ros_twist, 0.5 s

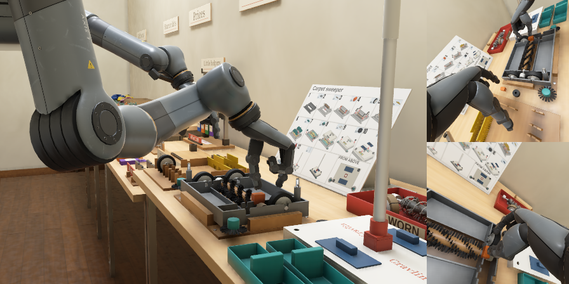R 493 -80 908, -1 0 -100, 99 -17 -1, 18, tips 19 21 125, 25 68 125, 6 44 75, -13 40 66. L 457 255 968, -1 0 -100, -74 67 1, 61, tips 17 7 123, 28 -97 125, 6 -44 75, -13 -40 67. Base. Camera 84 -846 1130, 34 92 -16, 94 -35 0

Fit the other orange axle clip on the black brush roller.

right_twist: {linear: {x: -0.017, y: -0.093, z: 0.094}, angular: {x: 0.01, y: 0.02, z: 0.69}}
right_gripper: {position: 0.016}
right_thumb: {thumb_x: -0.004, thumb_y: 0.007, thumb_z: -0.002}
right_index: {index_x: 0.000, index_y: 0.000, index_z: 0.000}
right_middle: {middle_x: 0.000, middle_y: 0.000, middle_z: 0.000}
right_ring: {ring_x: 0.000, ring_y: 0.000, ring_z: 0.000}
left_twist: {linear: {x: 0.072, y: -0.041, z: -0.023}, angular: {x: 0.00, y: 0.00, z: 0.77}}
left_gripper: {position: 0.039}
left_thumb: {thumb_x: 0.001, thumb_y: -0.011, thumb_z: -0.001}
left_index: {index_x: -0.004, index_y: 0.040, index_z: 0.000}
left_middle: {middle_x: 0.000, middle_y: 0.000, middle_z: 0.000}
left_ring: {ring_x: 0.000, ring_y: 0.000, ring_z: 0.000}
cmd_vel: {linear: {x: 0.000, y: 0.000}, angular: {z: 0.000}}
